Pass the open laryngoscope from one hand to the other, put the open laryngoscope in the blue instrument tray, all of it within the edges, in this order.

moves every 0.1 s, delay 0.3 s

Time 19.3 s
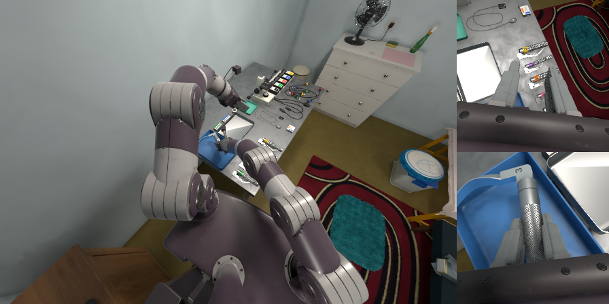C558 R483701388469575559588500547027e522610307 L514621385565572524539495408036e474555307

R500521499
R500517499
R500513499501500500500
R500508499
R500504499
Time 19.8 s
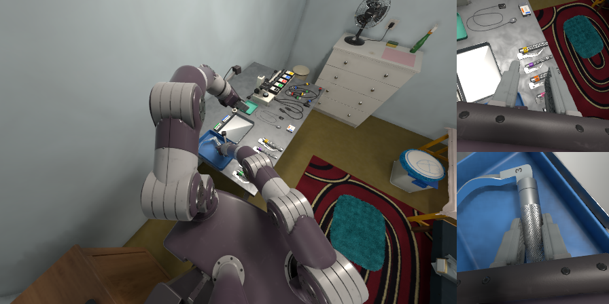C558 R483712388469575559589501546027e522620307 L514621385565572524539495408036e474555307

hold
R501499498
R501499498
hold
hold
hold
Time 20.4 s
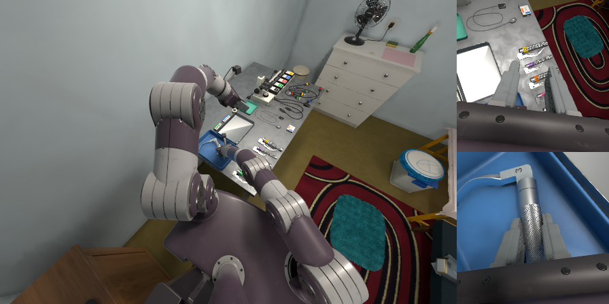C558 R483716388468574559589501546027e522626307 L514621385565572524539495408036e474555307

R501499498
R501501498
R501502498
R501504498
R501499498
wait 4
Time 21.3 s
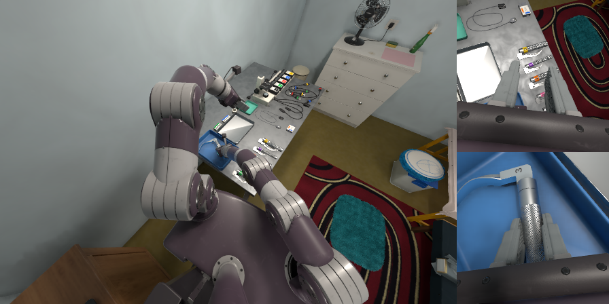C558 R483716388468574559589501546027e522626307 L514621385565572524539495408036e474555307

hold
R501498498500500499519
R500497499
R500496499
R500496498
R501492498
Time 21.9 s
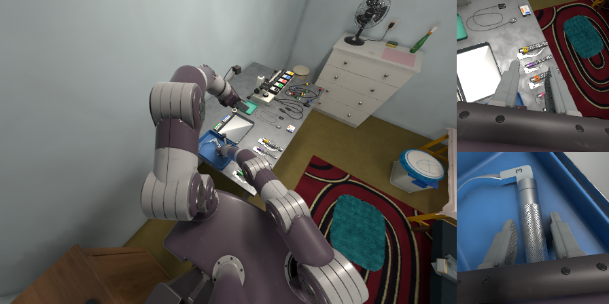C558 R483716388469574559589501547046e522626307 L514621385565572524539495408036e474555307

R501486497
R502479496
R502473494
R505466489
R507461483
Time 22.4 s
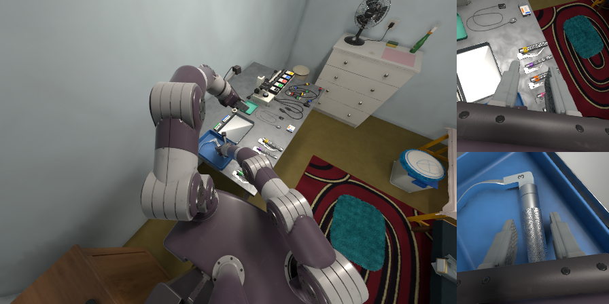C558 R483712388469574559589500547046e522623307 L514621385565572524539495408036e474555307

R510461478
R512464476
R512470476
R510476478
R508482482
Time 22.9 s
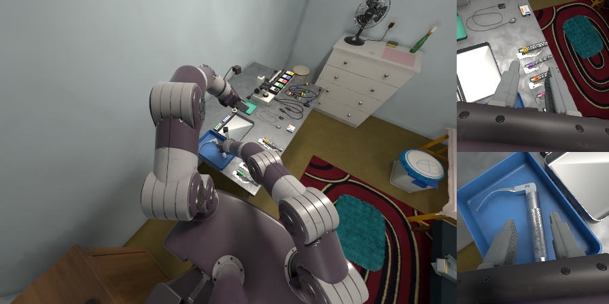C558 R486694381469574560589500546046e525606301 L514621385565572524539495408036e474555307

R506488487
R504494492
hold
hold
hold
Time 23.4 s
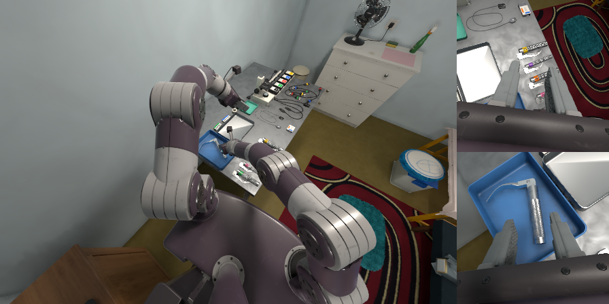C558 R491684373469574559589500546046e529593292 L514621385565572524539495408036e474555307

hold
hold
R500499498
hold
hold
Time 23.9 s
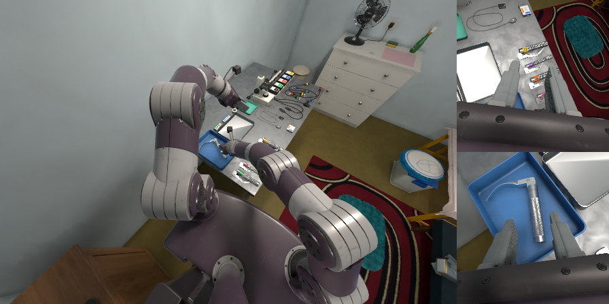C558 R491684373469574559589500547046e529593292 L514621385565572524539495408036e474555307

R500499499
hold
hold
hold
hold
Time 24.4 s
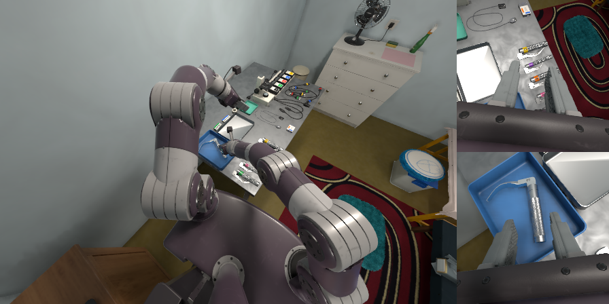C558 R491684372469574559589500547046e529593292 L514621385565572524539495408036e474555307

done
